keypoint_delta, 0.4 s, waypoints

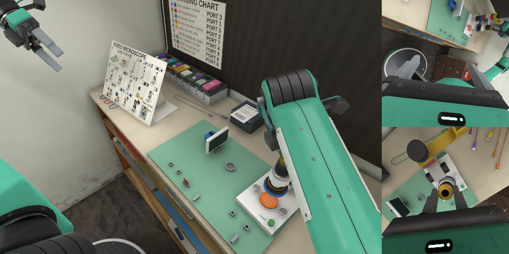R 224 398 313, 31 95 9, 24 1 -97, 33. L -384 244 552, 62 76 -22, 57 -62 -55, 110. Camera 651, -2 68 73, 100 3 0

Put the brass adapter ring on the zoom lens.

R500505500501500490497500509 L500500500
